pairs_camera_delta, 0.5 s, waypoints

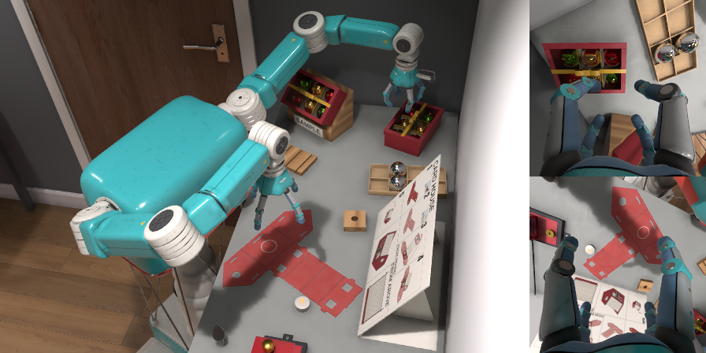R 29 72 1458, 9 71 70, 62 -59 51, 126, tips 0 -73 123, 72 0 123, 0 72 123, -72 0 123. L 414 -226 1824, 9 71 70, 19 68 -71, 64, tips 0 39 123, 39 0 123, 0 -39 123, -39 0 123. Base. Camera 1341, -9 -71 -70

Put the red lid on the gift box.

done
